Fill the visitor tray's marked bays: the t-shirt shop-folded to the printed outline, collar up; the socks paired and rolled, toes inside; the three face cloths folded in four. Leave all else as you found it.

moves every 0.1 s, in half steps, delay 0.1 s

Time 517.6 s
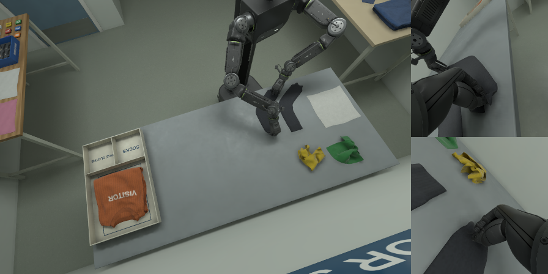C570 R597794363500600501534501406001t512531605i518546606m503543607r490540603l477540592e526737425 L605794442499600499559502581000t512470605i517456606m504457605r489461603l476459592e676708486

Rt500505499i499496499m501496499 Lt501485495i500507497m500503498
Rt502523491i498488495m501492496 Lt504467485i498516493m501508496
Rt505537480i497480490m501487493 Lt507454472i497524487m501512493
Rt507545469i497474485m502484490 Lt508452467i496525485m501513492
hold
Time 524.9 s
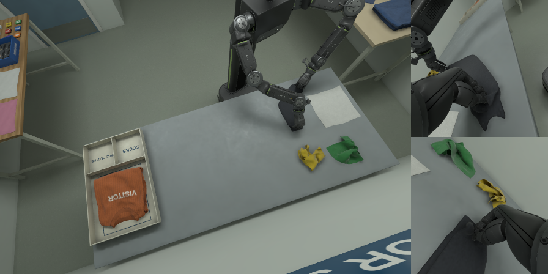C570 R636793373500600500528500404000t513532605i518544606m503543607r490539603l477540592e560738429 L650792451500600500564500577000t513467606i518457606m503460604r489462602l477460592e693691506

hold
hold
hold
R500498500t507543472i497475486l499501500 Lt507455470i496526485m501511494r500499500
R500498498t504530484i498485493m501494495r499507501l497507501 L500498504t504468482i498516492m501502497r499492501l498495501
R500498498t501502497i499507499m500511498r499518501l497519502 Lt501497496i499492500m500485501r499481502l498480502
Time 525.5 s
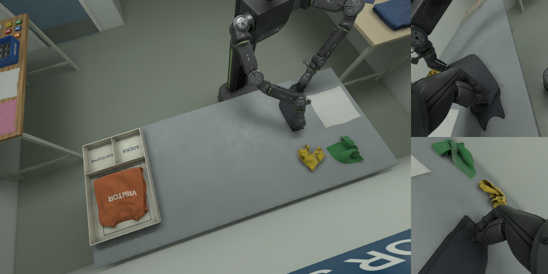C570 R637793373500600500528500404000t513532605i518545606m503543607r490539603l477540592e562738429 L651793451500600500563500577000t513467606i518457606m504460605r489462602l476460592e693692506

R500498498t500480500i499522499m500524500r499528500l500528500 L501498506t500521499i500476500m500475501r499473500l499474500
R500498498t499474500m500520499 L501498506t499527500i500476499m500473501r501477499l502476498
R500496498t500475500i499520499m500516499r501513499 L501498506t499527500i500480498
R500496498t500489500i500508500r501506499l502506499 L501498506t500512500i500493499m500492500r501493499l502493499
R498496498t500497500l501503499 Lt500503500m500499500
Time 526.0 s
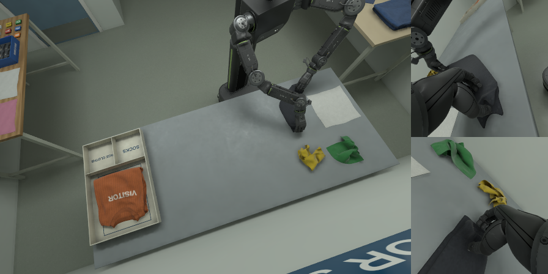C570 R637793372500600500528500404044t513510604i517568605m503566605r489567603l476568592e563737429 L651792452500600500563500577046t512490604i518431605m504431605r489433603l476431592e694691507

R498498498t500501500 L500498504
R498498498 L502498504t500499500
R500498498t500501500 L503498506t500499500e505506508
R500496496 Le505506508
L501498506
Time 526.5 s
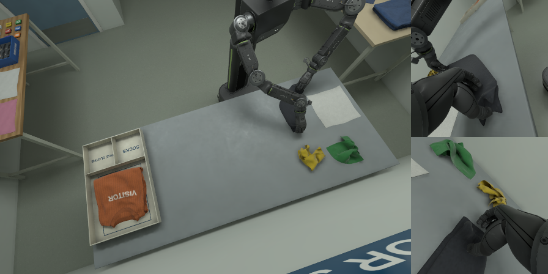C570 R637793371500600500528500404046t513510604i518569606m503568605r490569602l477571592e564737429 L652792452500600500563500577047t512490604i518431605m504431606r489431602l477429592e695691508

R500496498
R500498498 L500498504
L500498504
R498498500
L498498504
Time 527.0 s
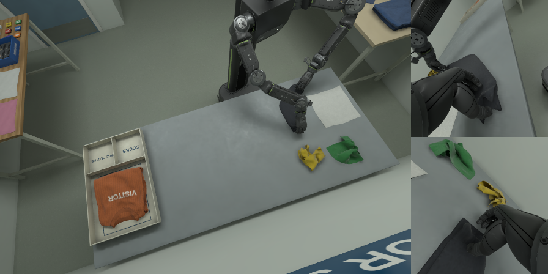C570 R638792370500600500528500404046t513510604i518569606m503568605r490569602l477571592e565736429 L652792453500600500564500577046t512490605i518431605m504431606r489431602l477429592e695692510

hold
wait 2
R498500500498500500500 L498500502498498502500t500495500i500505500m500505500r500505500l500504500
R500500498 L500500504496498502500
R500502496496500500500 L501500506494500505500t500495500i500505500m500505500r500505500
R501502494494500499500 L503500508492500505500t500496500i500505500m500504500r500504500l500503500
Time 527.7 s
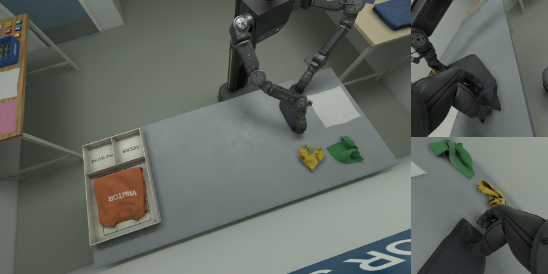C570 R637792370500600500528499404046t513510604i518569606m503568605r490569602l477571592e565736430 L652792453499600500563501578042t513488605i518433605m504434606r489433602l477431592e696693511

R503502490492500497500 L503500508491500507500t500495499i500503499m500502499r500503500l500504500
R503502486492500497500 L503502508491500507500t501483496i500509498m500505498
R502500484490500497500 L501504508491500509500t500499500i500501500m500501500
R504498482490500497500 L501506506491500509500t501491499i500505500m500504500
R506498477490500497500 L500508504491500507500t500508502i500496501m500499501
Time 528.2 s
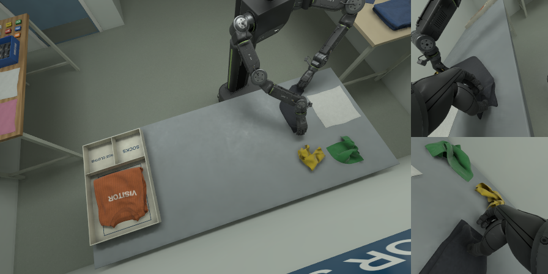C570 R639793367502600494528494404046t513510604i518569606m503568605r490569602l477571592e567736430 L653792454494600493563509577021t513475603i518443604m504440604r489438602l477437592e699697517

R506498477490500497500 L500508504490500505500
R504498480492500497500 L500508504492500505500
R502500484494500499500 L500506504494500505500
R501500490496500498500
Lt499502500
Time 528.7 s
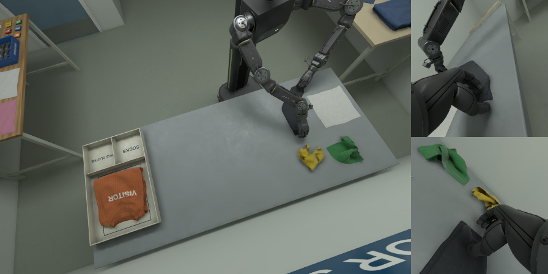C570 R640793362504599488527487405047t513509604i518569606m503568605r490569602l477571592e571735432 L654794455489599487562517576030t513481604i518439605m504439605r489438602l477437592e701701521

Rt500502500 L498504500
hold
Lt499503500
hold
Lt499503501
Rt500503500
hold
R496488500 L498504500498500502500t499497500i500504500m500505500r500505500l500504500
R492466501500498500500 L496504498494500505500t499496500
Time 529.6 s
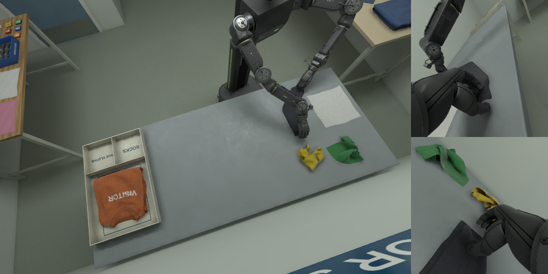C570 R640793361504599487527486405046t513510604i518569606m503568605r490569602l477571592e572734432 L654794455489598487562518576030t513482605i518439605m504439605r489438602l477437592e701701521

R488448501500496500500e459488474 L496506498491500507500i500504500m500505500r500505500l500504500
R482440502500494500500t500499500e453486470 L494506497489500509500t500496500i500504500m500505500r500505500l500505500
R476444502500490500500e449488473 L494504497489500509500t500496500i500504500m500505500r500505500l500505500
R472452503502486500500e445490475 L494504497491500507500i500504500m500505500r500505500l500506500
R464458506502482500500 L494504497492500505500t500497500i500504500m500505500r500506500l500506500
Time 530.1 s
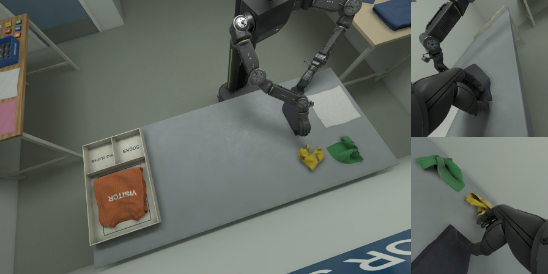C570 R638782361504599487532486406045t513511604i518569606m503568605r490569602l477571592e564732427 L653794454484597480561526575017t513476604i518445605m504447605r489447602l477444592e701704524

R459462510502480502500 L494504497492500505500t500497500i500504500m500505500r500506500l500506500
R449466515504478502500 L494504499494500505500i500504500m500505499r500506500l500506500
R443470518504478502500 L496502496494500505500t500498501i500504500m500506500r500506500l500506500
R436474520504478502500 L496502498494500505500t500498501i500505500m500505500r500506500l500506500
R430478523502478502500 L496502498494500505500t500497500i500505500m500505500r500506500l501506499
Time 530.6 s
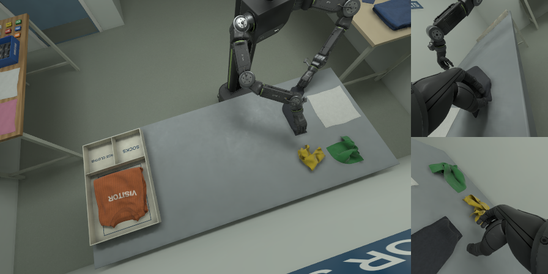C570 R628775364505599489546488412046t513511604i518569606m503568605r490569602l477571592e548731422 L652794453480595476560531574005t513471604i518451605m504455605r489455603l476454592e702707525

R440486522502482500500 L496502498494500505500t500496500i500505500m500505500r500506500l501506499
R461492514 Lt500496500i500505500m500505500
R484498506502496500500 Lt500496500i500505499l500502500
Lt500496500i500506498
Lt500495500
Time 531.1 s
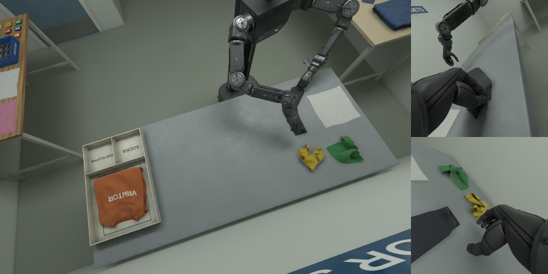C570 R619772367506599491554489417046t513511604i518569606m503568605r490569602l477571592e534731421 L652794452478594473559534573000t513467605i518457606m504460606r489462603l477460591e702709526

R498498502 Lt500494500
R498498502 Lt500493499
hold
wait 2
Lt501486496m500504498
Lt504470486i498512494m501508495
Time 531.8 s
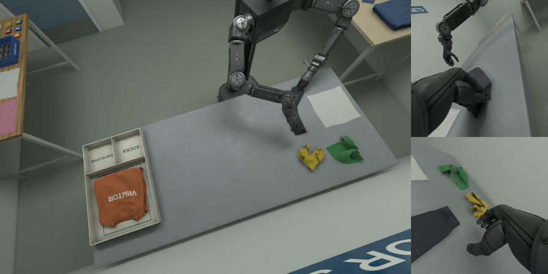C570 R619772367506599491554489417046t513511604i518569606m503568605r490569602l477571592e534731421 L652794452478594473559535573000t512465606i518458605m504460606r489462603l477460592e702709526

Lt507457473i497520489m501513492
Lt508456469i497524487m501514491
hold
L498500502t508462471m501513492
Lt508467474
